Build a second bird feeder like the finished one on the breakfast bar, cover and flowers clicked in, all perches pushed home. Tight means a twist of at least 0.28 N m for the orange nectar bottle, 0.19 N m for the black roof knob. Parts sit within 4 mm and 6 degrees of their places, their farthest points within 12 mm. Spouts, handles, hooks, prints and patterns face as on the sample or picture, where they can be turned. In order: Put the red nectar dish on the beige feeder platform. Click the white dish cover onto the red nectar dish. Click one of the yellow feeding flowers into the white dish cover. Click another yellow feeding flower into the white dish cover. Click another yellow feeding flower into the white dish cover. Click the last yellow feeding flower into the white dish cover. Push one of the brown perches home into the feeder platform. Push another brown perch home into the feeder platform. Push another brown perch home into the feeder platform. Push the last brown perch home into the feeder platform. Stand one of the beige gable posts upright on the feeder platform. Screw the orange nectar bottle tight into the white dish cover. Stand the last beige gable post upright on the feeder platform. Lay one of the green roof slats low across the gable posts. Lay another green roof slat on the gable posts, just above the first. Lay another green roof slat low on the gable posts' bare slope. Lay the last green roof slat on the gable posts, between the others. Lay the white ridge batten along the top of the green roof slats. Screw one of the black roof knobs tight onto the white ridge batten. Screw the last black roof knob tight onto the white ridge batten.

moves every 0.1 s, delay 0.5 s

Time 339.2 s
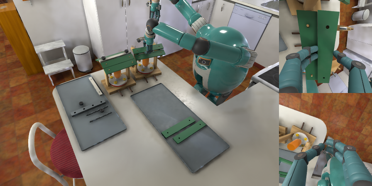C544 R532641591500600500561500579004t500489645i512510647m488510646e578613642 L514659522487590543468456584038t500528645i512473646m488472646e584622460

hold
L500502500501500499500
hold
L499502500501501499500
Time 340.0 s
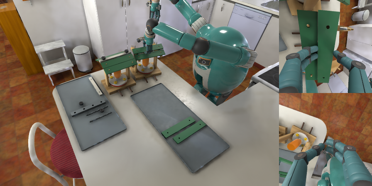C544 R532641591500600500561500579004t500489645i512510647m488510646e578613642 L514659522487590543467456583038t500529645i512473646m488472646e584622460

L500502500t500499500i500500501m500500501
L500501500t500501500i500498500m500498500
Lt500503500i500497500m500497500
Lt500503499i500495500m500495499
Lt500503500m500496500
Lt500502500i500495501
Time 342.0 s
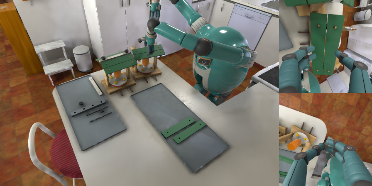C544 R532641591500600500561500579004t500489645i512510647m488510646e578613642 L518657514489591541466458584051t500534646i512465647m488467646e587620453

L524522442494497497500
L524522442494497497500e530504467
L524522443495497497500e530503471
L524522443494497497500
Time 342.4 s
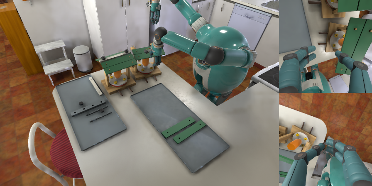C544 R532641591500600500561500579004t500489645i512510647m488510646e578613642 L528665490490594534461465585051t500535646i512466647m488467646e596621431

L524522442494497497500
L524522442494497497500
L524522442494497498500
L524522442494497498500
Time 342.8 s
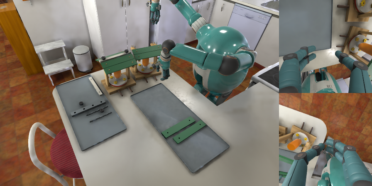C544 R532641591500600500561500579004t500489645i512510647m488510646e578613642 L538675464493597525456474586051t500535646i512466647m488467646e608623415

L524522442494497498500e527505486
L524523442494497498500e525505488
L524522443494497498500e524505490
L524523444494497498500
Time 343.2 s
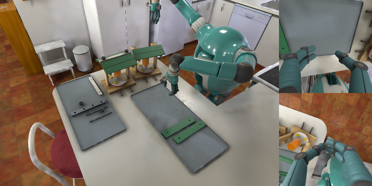C544 R532641591500600500561500579004t500489645i512510647m488510646e578613642 L549684440496598517451483585051t500535646i512466647m488467646e621626404

L521522447494497498500
L519524454495498498500
L512518470497499499500
L506512485498499500500
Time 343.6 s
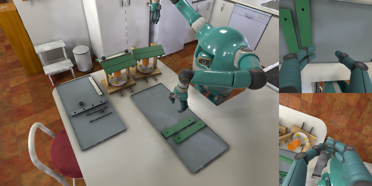C544 R532641591500600500561500579004t500489645i512510647m488510646e578613642 L559694414498600508446492584051t500535646i512466647m488467646e633629398

L502506496
hold
hold
L500500500
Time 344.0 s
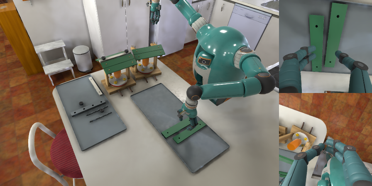C544 R532642591500600500561500579004t500489645i512510647m488510646e578613642 L569704392501600501443500582051t500535646i512466647m488467646e641632394

hold
L502502498499501499500
L505504496498501498500
L509508493497501498500
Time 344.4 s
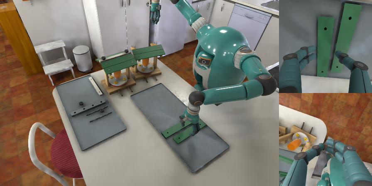C544 R532641591500600500561500579004t500489645i512510647m488510646e578613642 L570707388501600499442501582051t500535646i512466647m488467646e642633394

L511510492496502498500
L509510493497501498500
L505508496498501499500
L503505496
L503502496
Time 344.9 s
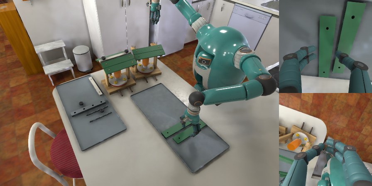C544 R532641591500600500561500579004t500489645i512510647m488510646e578613642 L572708387502600497443504582051t500535646i512466647m488467646e642633394

L505502493
L505501492
L504500495t500499500
L501498499501499500500
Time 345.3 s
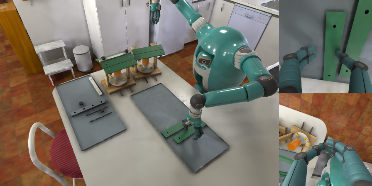C544 R532641591500600500561500579004t500489645i512510647m488510646e578613642 L575712384504600493445508583051t500535645i512466647m488467646e644634393

L497497505502500501500t500499500
L494497508503500502500
L494498508504500502500
L496499506503500502500
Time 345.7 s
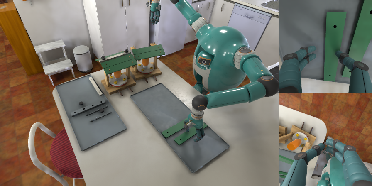C544 R532642591500600500561500579004t500489645i512510647m488510646e578613642 L576712382504600493445508583052t500536645i512466647m488467646e645634393

hold
hold
hold
L500502501500499500500
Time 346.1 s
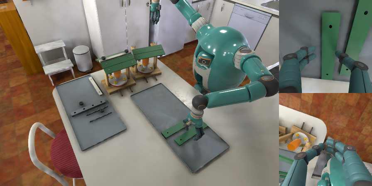C544 R532641591500600500561500579004t500489645i512510647m488510646e578613642 L575711384502600497445504583051t500535645i512466647m488467646e646634393

L500505501
L499509501501499500500
L499511501
L500509501e497501500
L500505500e498497501
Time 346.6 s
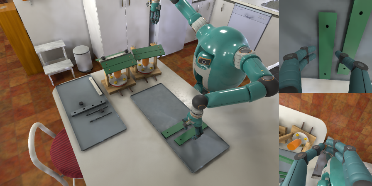C544 R532641591500600500561500579004t500489645i512510647m488510646e578613642 L574711385501600499445502583051t500535646i512466647m488467646e646634393

L500503500e499499500
hold
hold
hold
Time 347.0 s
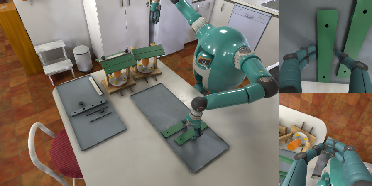C544 R532641591500600500561500579004t500489645i512510647m488510646e578613642 L574714385501600499443501582051t500535646i512466647m488467646e645636393

L500503500499500500500t500496500i500504500m500504500
L500503500499500501500t500495500i500505500
Lm500504500
Lt500495500i500505500m500504500
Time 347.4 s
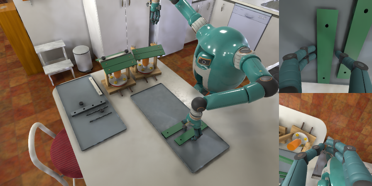C544 R532642591500600500561500579004t500489645i512510647m488510646e578613642 L574715386500600499443501582051t500534645i512466646m488467646e644635393

Lt500495500i500505500m500504500
L501503499i500505500m500504500
Lt500500501i500504500m500504500
Lt500498500i500501500m500501500
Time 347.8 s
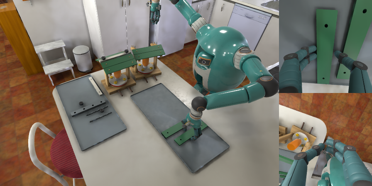C544 R532642591500600500561500579004t500489645i512510647m488510646e578613642 L574715386499600499443501583046t500532645i512469647m488469646e645635393

Lt500494498i500503499m500503499
L501503499t500491498i500505499m500504499
L501502499
Li500506499m500505499
hold
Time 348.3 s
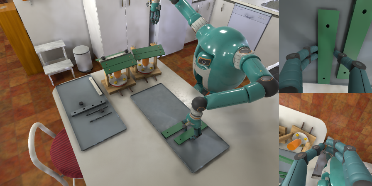C544 R532642591500600500561500579004t500489645i512510647m488510646e578613642 L574715386499600499443501582040t500530646i512473647m488472646e645635393

hold
L500495500
L499487503
L493474513498500499500
L488465524497500498500
L482460536496500497500
L478459544495500496500
L476460548494500495500e466482516
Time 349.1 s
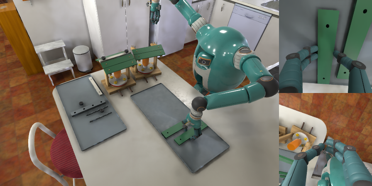C544 R532642591500600500561500579004t500489645i512510647m488510646e578613642 L574714386500600499443501582039t500529645i512473647m488472646e645635393

L476460548494499495500e462479521
L477460548494499495500
L477461548494500496500
L476461548494501496500
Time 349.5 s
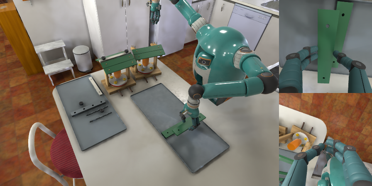C544 R532641591500600500561500579004t500489645i512510647m488510646e578613642 L569701395502600495443505582039t500528645i512473647m488472646e642630395

L477461548494500495500
L477460549494500495500e462477546
L477461548494500496500e467468556
L476460548494500496500e472464567
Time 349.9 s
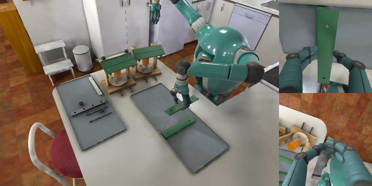C544 R532641591500600500561500579004t500489645i512510647m488510646e578613642 L560683415509599486443517581039t500528645i512473647m488472646e626622403

L477460547494500496500e475470573
L478464544494500496500e477482574
L479468540494500497500e478497570
L484475531496500498500e483506556
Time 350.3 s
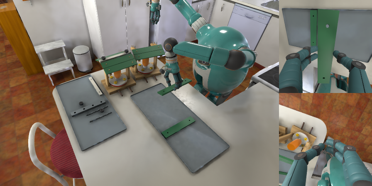C544 R532641591500600500561500579004t500489645i512510647m488510646e578613642 L550666436515596477445528579039t500528645i512473647m488472646e609614419

L490484520497500499500e490506543
L495494509e495503526
hold
hold
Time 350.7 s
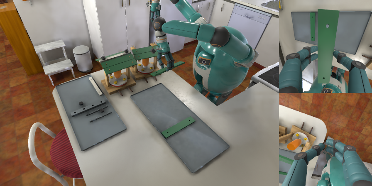C544 R532642591500600500561500579004t500489645i512510647m488510646e578613642 L540649456521593469447538576039t500528645i512473647m488472646e598601450

hold
hold
B500498499
L500500500 B500494496
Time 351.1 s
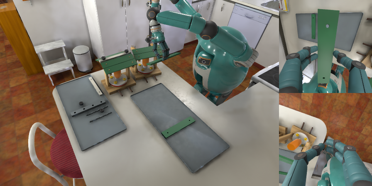C544 R532641591500600500561500579004t500489645i512510647m488510646e578613642 L535641466523590464448543574039t500528645i512473647m488472646e593603469

B501489493
B502484490
B502479487
B502475484
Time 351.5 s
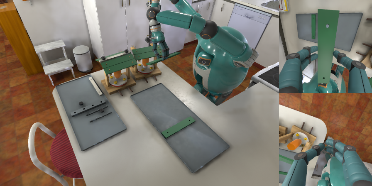C544 R532641591500600500561500579004t500489645i512510647m488510646e578613642 L535641466523590464448543574039t500528645i512473647m488472646e593603469

B502472481
B502469479
B502466478
B503464476
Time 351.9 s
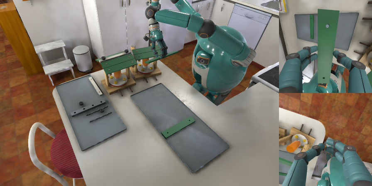C544 R532641597500600500562500578004t500489645i512510647m488510646e578613647 L532641471522591464450542575039t500528645i512473647m488472646e590603474

B503463476
B503462475
B503462475
B502464476
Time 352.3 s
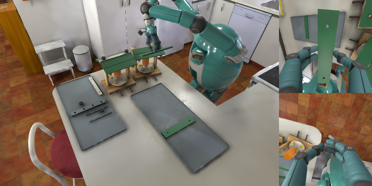C544 R530641614500600500566500575004t500489645i512510647m488510646e580613661 L524641488521591463454542578039t500528645i512473647m488472646e582603488

B502465477
B502467478
B503469480
B503473483
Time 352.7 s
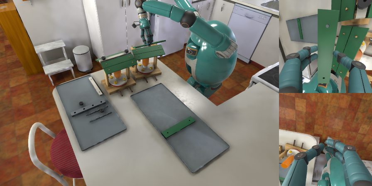C544 R530642637500600500572500570004t500489645i512510647m488510646e583613680 L515641512518590461460543581039t500528645i512473647m488472646e572603507

B502477485
B501481487
B501486490
B501491494
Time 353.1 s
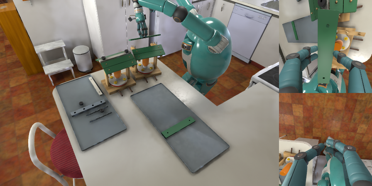C544 R532641659500600500576500564004t500489645i512510647m488510646e587613698 L508641536515590460465543584039t500528645i512473647m488472646e565603527

B500495497
hold
hold
hold
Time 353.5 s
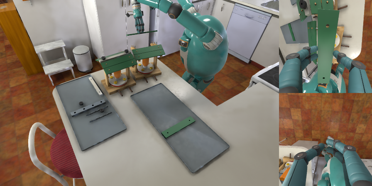C544 R533642674500600500579500561004t500489645i512510647m488510646e591613711 L503641552513590459469543585039t500528645i512473647m488472646e560603540

hold
hold
L502508502
L504519503
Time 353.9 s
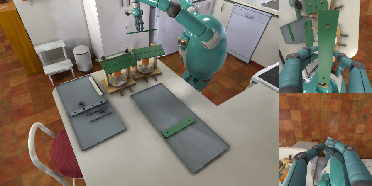C544 R534642678500600500580500560004t500489645i512510647m488510646e592613714 L503641556513590459470543585039t500528645i512473647m488472646e559603544

L507535503
L508546503500501500500
L506539501
L503524499
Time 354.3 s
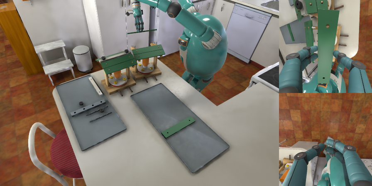C544 R534642678500600500580500560004t500489645i512510647m488510646e592613713 L503641556513591459470543586039t500528645i512473647m488472646e559603543

L502510499
hold
L500499500
hold
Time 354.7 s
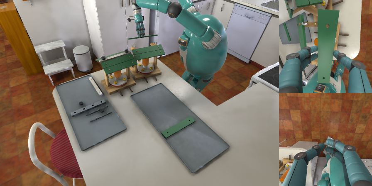C544 R534641678500600500580500560004t500489645i512510647m488510646e592613714 L505655557512590459471543586039t500529645i512473647m488472646e559602538

hold
hold
L499500499
L498500499500499500500
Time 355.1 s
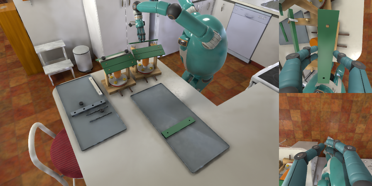C544 R534641678500600500580500560004t500489645i512510647m488510646e592613714 L506662557512590459471543586039t500529645i512473647m488472646e558603536

L497500498
L496500497501498500500
L495500496501497499500
L495500496501497497500
L497501498502498497500
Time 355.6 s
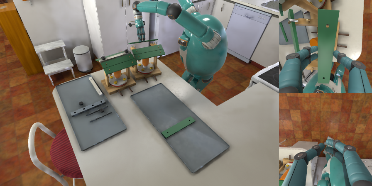C544 R534641678500600500580500560004t500489645i512510647m488510646e592613714 L506661557512590459471543586039t500529645i512473647m488472646e558603536

L498500499502498497500
hold
hold
hold
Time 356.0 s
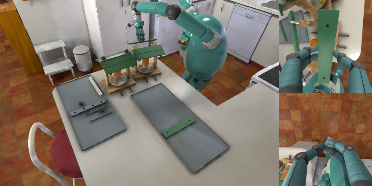C544 R534641678500600500580500560004t500489645i512510647m488510646e592613714 L504661555514591460469542585039t500529645i512473647m488472646e557604536

L500500499
L500501499
L501502498
L501503498
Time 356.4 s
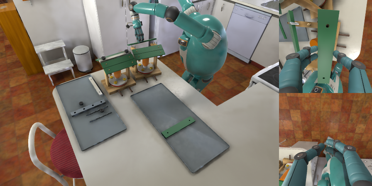C544 R534641678500600500580500560004t500489645i512510647m488510646e592613714 L503661555519591463468541585039t500529645i512473647m488472646e555608536

L501503498
hold
L500501500
hold
hold
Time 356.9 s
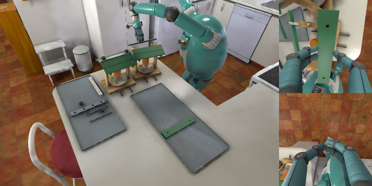C544 R534641678500600500580500560004t500489645i512510647m488510646e592613714 L504662554519591463468542585039t500529645i512473647m488472646e555607536

hold
L500500500499501502500
L501501500499502503500
L501501500499502503500
L501502500500501502500
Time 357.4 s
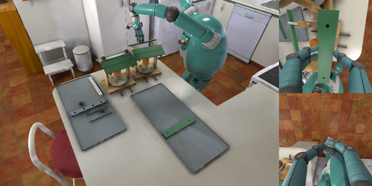C544 R534641678500600500580500560004t500489645i512510647m488510646e592613714 L504663554519591463468542585039t500529645i512473647m488472646e555607535

L501501499500501501500
hold
L500500500
hold
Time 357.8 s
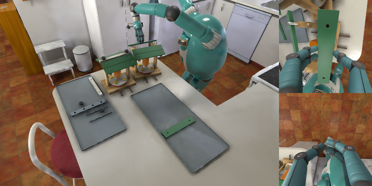C544 R534641678500600500580500560004t500489645i512510647m488510646e592613714 L504663554515591461468542585039t500529645i512473647m488472646e556606534

hold
L499500500500499501500
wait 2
L500500500499500501500
L500501500
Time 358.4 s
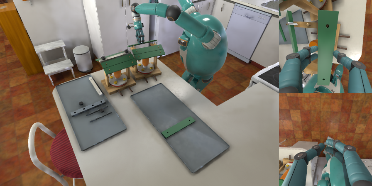C544 R534642678500600500580500560004t500489645i512510647m488510646e592613714 L504664554514591461469541586039t500528645i512473647m488472646e557605533

L501501500500501501500
L501501500500501501500e503495501
hold
hold
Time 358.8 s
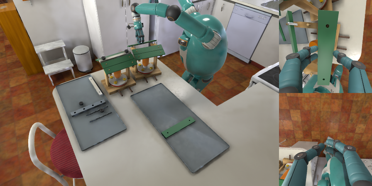C544 R534641678500600500580500560004t500489645i512510647m488510646e592613714 L504664554513591461468541585039t500529645i512473647m488472646e557605533

hold
hold
L501500500500501500500
hold
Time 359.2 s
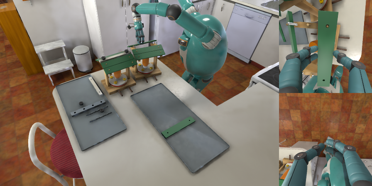C544 R534642677500600500580500560004t500489645i512510647m488510646e592613714 L504664554511591460467541585039t500529645i512473647m488472646e557603533

L501500500499501500500
L500500500
hold
L500500499500500501500
L500501499500501502500
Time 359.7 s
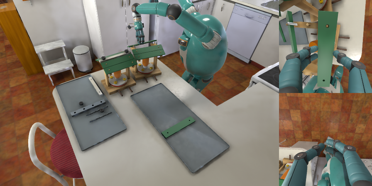C544 R534641678500600500580500560004t500489645i512510647m488510646e592613714 L504664554511591460468541585039t500529645i512473647m488472646e558603534

hold
hold
hold
L500501500500499499500t500496499i500503499m500502500
